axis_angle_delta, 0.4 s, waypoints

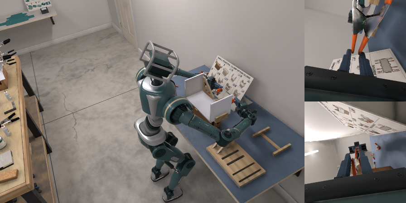R 558 -182 948, 25 97 0, 3 -1 -100, 23. L 559 -11 949, 23 -97 0, 2 0 -100, 21. Base. Camera -469 -1163 2163, 27 71 -65, 89 -45 -12

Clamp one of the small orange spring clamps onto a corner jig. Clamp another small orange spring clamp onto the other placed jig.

right position: -0.1 0.1 0.1; rotation: -0.77 -0.64 0.04 0.5; gripper: 5.1
left position: 0.0 0.0 0.0; rotation: -0.58 0.65 -0.49 0.1; gripper: 5.1
base: 0.0 0.0 0.0
